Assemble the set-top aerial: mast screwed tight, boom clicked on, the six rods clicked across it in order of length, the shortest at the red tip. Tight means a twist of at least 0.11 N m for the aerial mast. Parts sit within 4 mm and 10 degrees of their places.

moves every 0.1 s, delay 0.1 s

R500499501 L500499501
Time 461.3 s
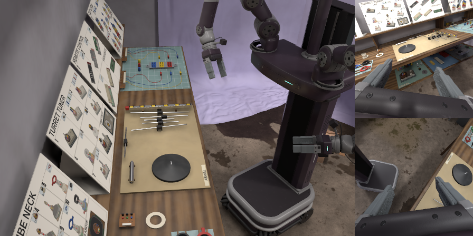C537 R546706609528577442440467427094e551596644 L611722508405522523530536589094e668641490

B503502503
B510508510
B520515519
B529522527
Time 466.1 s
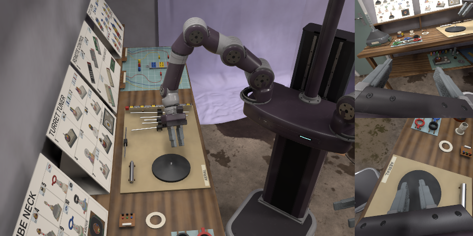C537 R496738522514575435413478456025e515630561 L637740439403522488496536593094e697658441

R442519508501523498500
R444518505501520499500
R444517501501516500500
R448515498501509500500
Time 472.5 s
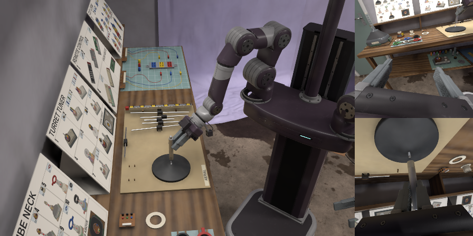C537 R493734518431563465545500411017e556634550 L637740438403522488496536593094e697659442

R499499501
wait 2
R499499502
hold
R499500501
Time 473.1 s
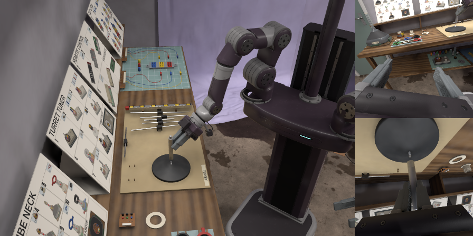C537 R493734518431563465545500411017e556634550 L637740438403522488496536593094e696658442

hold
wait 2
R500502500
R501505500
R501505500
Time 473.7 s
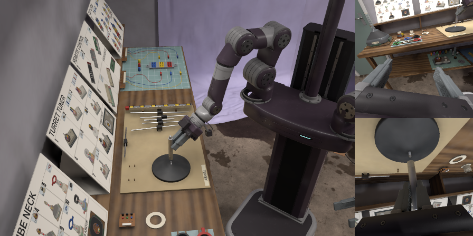C537 R493735518431563465545500411017e556634550 L637740438403522488496536593094e696658442

R500505501
R500505501
R500505501
R500505501
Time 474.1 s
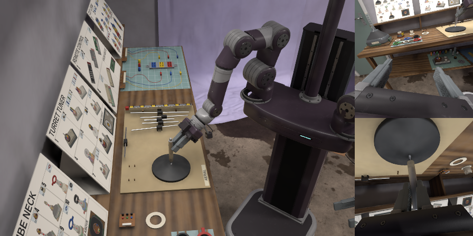C537 R493737518431563465545500411017e554636549 L637740438403522488496536593094e696658442

R500504501
R500505501
R500505501
R500505501
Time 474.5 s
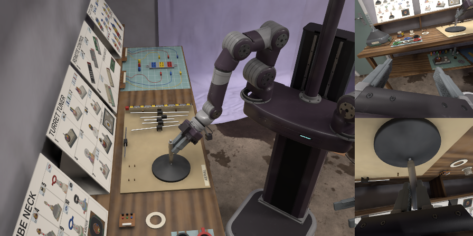C537 R493740518431563465545500411017e553638548 L637740438403522488496536593094e696658442

R500505501
R500507501
R499500501
hold
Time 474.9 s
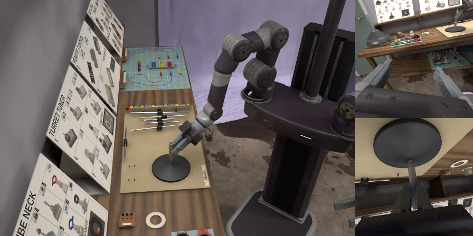C537 R493741518430562465545500411017e552639548 L637740439403522488496536593094e697658442

hold
hold
hold
hold
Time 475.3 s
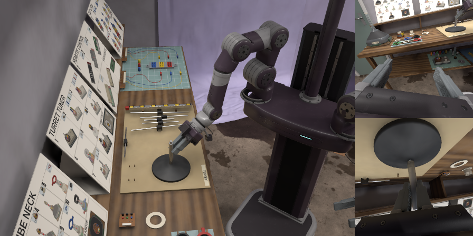C537 R493740518431563465545500411017e553639548 L637740438403522488496536593094e696658442

R500500500501500500517
hold
hold
hold
R499500501501500497500
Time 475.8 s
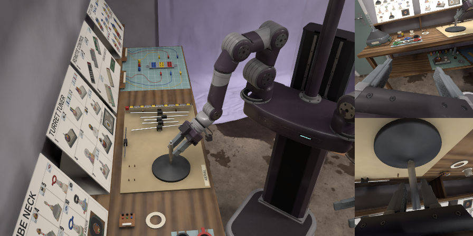C537 R493741517431563465545500411034e553639548 L637740438403522488496536593094e696658442

R499500501503500494500e494491497 Le500500501
R499500501505500489500
R498500500508500484500
R498500500510500480500
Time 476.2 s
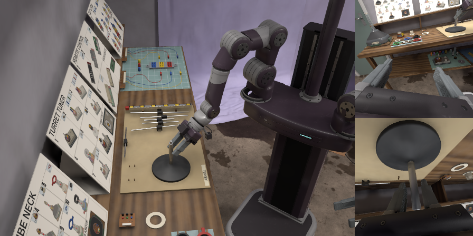C537 R493741517437571468545500411034e551635547 L637740438403522488496536593094e696658442

R498498500511500478500
R499498501509500481500
R500498500506500488500
R499498500504500492500
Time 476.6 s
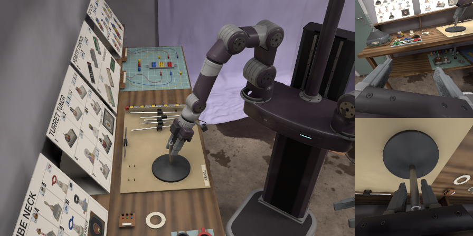C537 R492740517463591481545500411034e546629545 L637740438403522488496536593094e696658442

R499498501504500494500
R499497501503500494500
R500498500503500493500
R501500499502500493500
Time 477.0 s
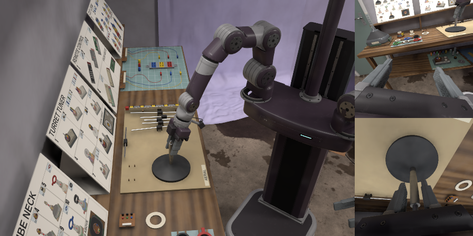C537 R492740517471595486545500411034e544629544 L637740438403522488496536593094e696658442

R500500500503500493500
R499499502506498489500
R499498502509494484500
R500497501509484486500
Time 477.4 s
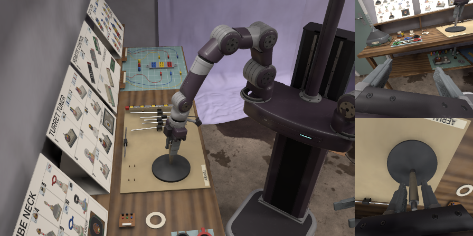C537 R492740517484598492546500411034e540629542 L637740438403522488496536593094e696658442

R500498501506473491500
R500499501503465496500
R500499501501461499500
R501499501500466500500
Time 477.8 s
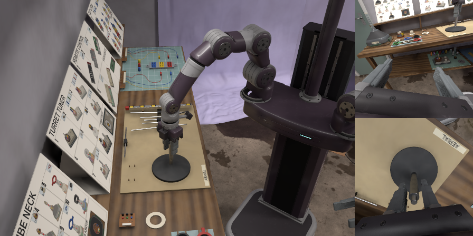C537 R492739517500600500576500435034e535632539 L637740438403522488496536593094e696658442

R500499501500476500500
R500499501500487500500
hold
hold
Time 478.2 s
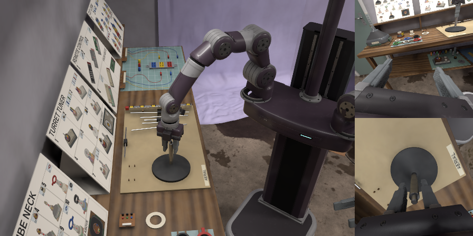C537 R492739517500600501595500469034e535632539 L637740438403522488496536593094e696658442

hold
hold
R500500501
R501500501
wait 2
R500500502
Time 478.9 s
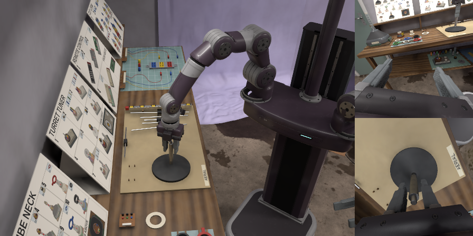C537 R492739517500600501595500469034e535632539 L637740438403522488496536593094e696658442

R500500503499500500466
R501499503499502500500
R500499501500507500500
R500499501500524500500
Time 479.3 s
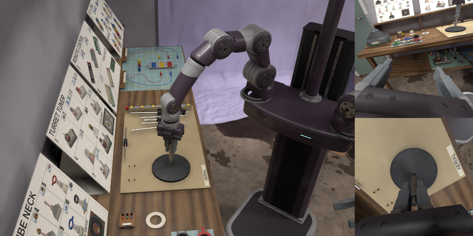C537 R492739517500600501593500464018e535632539 L637740438403522488496536593094e696658442

R500499501500543501500
R500499501501551501500
R499499501500552501500
R499499502501551501500
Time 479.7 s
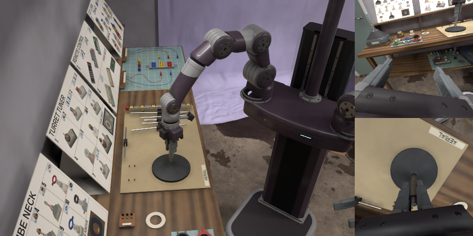C537 R492739517500600500555500416017e535631539 L637740438403522488496536593094e696658442

R499499502501551501500
R499499502501551501500
R499499502501552501500
R499499502502552501500
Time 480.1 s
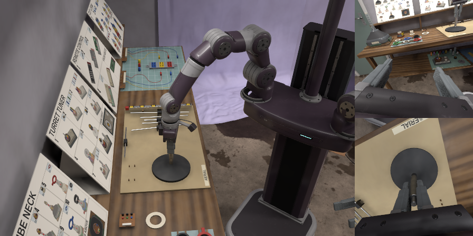C537 R492739517500600500479500402017e534631539 L637740438403522488496536593094e696658442

R499499502502551501500
R499499503502551501500
R499499503502552501500
R500499503502552501500
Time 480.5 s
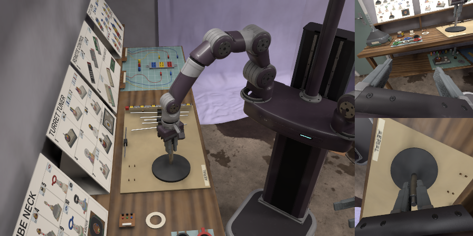C537 R492739517500600500415500447017e534631539 L637740438403522488496536593094e696658442

R500499503502551501500e503503500 Le500500499
R500499503502551500500
R500499503502552500500
R500499503502552500500
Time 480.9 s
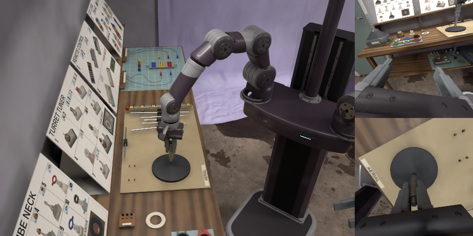C537 R492739517500600500403500524017e535632539 L637740438403522488496536593094e697658442

R500499503501547500510
R501499503501527500500
R501499502501503500500
R500500501501476500500
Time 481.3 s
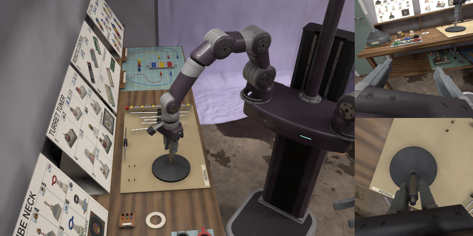C537 R492739518500600500429500570027e535632540 L637740439403522488496536593094e697658442

R500500501500456500500
R500499501500448499500
R500499501500447499500
R500500501499448499500
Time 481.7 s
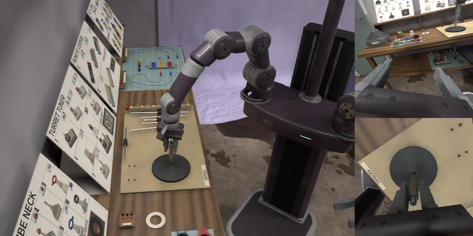C537 R492739518500600502401500512027e535632539 L637740438403522488496536593094e696658442

R500499501499448499500
R500499501500447500500
R500499501500447500500
R501499501499448499500
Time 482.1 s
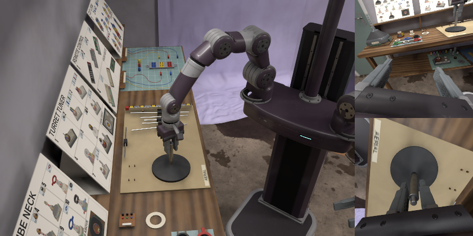C537 R492739518499600501423500436027e535631539 L637740438403522488496536593094e696658442

R501500501499448499500
R500500501500447499500
R500499501500448499500
R500499501500448499500
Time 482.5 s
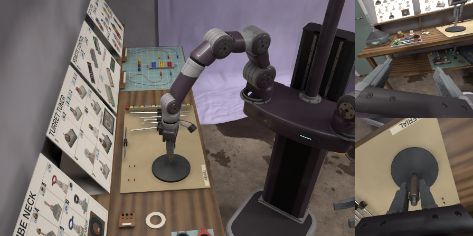C537 R492739517500600501494501400027e534631539 L637740438403522488496536593094e696658442

R500499501500448499500
R500500501499448499500
R500500501499447499500
R501499501500447500500
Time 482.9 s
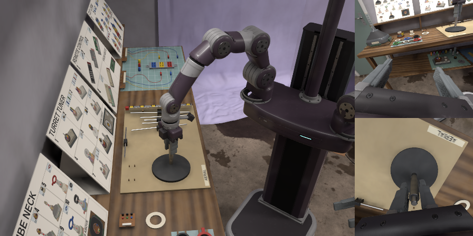C537 R492739517500600500568500426027e534631539 L637740438403522488496536593094e696658442

R501499501500448500500
R500500501500448499500
R500500501499448499500
R500499501499447500500
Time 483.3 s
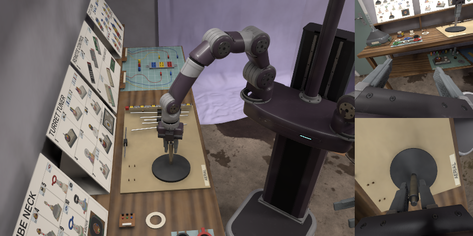C537 R492739517500600501600500498027e534631539 L637740438403522488496536593094e696658442

R500499501500447500500
R500499501500448499500
R500499501499448499500
R500499502499447500500
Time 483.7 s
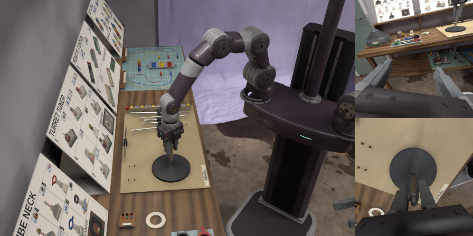C537 R492739517501600501570499571027e533631539 L637740438403522488496536593094e696658442

R500499502500447500500
R501500501500448499500
R501500501499452499500
R500499501499470500500
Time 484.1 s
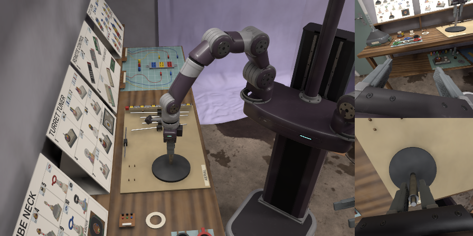C537 R492739517501600501497499600027e533631538 L637740438403522488496536593094e696658442

hold
R500499501500499500500
hold
R500500501500500500473
R500500501500502500500
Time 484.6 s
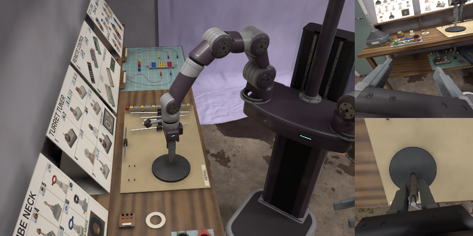C537 R492739518500600501479499598027e533630538 L637740438403522488496536593094e696658442

R500499501500507500500
R500499502500525500500
R500499502501544501500
R500499502501552501500
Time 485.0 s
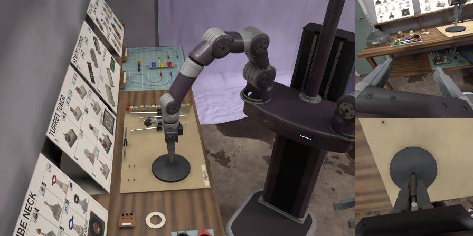C537 R492739517501600500497500600018e533630539 L637740438403522488496536593094e696658442

R500499502501553501500
R500499502502553501500
R500499502502553500500
R500499502502553500500
